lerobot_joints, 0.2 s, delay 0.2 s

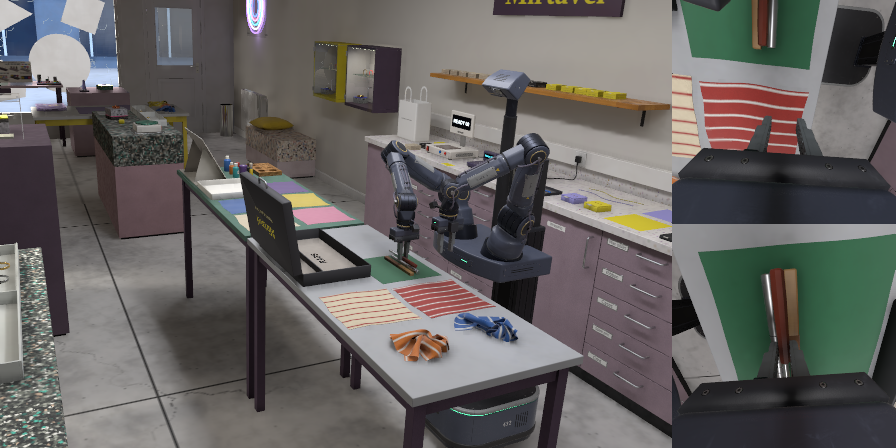R joints 0 56 42 97 -58 65 -20, 437 4 894, 0 0 -100, 100 0 0, 16. L joints 13 15 24 114 -30 60 -63, 388 209 991, 0 0 -100, -100 0 0, 35. Torso joints 518. Base. Camera 1746 2031 1774, -43 -85 -30, -90 43 4
{"right_j1.pos": -0.5, "right_j2.pos": 56.0, "right_j3.pos": 41.8, "right_j4.pos": 97.2, "right_j5.pos": -58.2, "right_j6.pos": 65.4, "right_j7.pos": -19.7, "right_grip.pos": 14, "left_j1.pos": 12.9, "left_j2.pos": 14.8, "left_j3.pos": 23.7, "left_j4.pos": 113.6, "left_j5.pos": -29.9, "left_j6.pos": 60.2, "left_j7.pos": -62.9, "left_grip.pos": 32, "t1.pos": 517.8, "forward.pos": 0.0, "left.pos": 0.0, "turn_left.pos": 0.0}

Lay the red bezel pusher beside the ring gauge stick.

{"right_j1.pos": -0.6, "right_j2.pos": 57.1, "right_j3.pos": 40.8, "right_j4.pos": 97.4, "right_j5.pos": -59.2, "right_j6.pos": 64.1, "right_j7.pos": -19.2, "right_grip.pos": 9, "left_j1.pos": 12.8, "left_j2.pos": 14.7, "left_j3.pos": 23.7, "left_j4.pos": 113.6, "left_j5.pos": -29.8, "left_j6.pos": 60.2, "left_j7.pos": -62.9, "left_grip.pos": 32, "t1.pos": 517.8, "forward.pos": 0.0, "left.pos": 0.1, "turn_left.pos": 0.0}
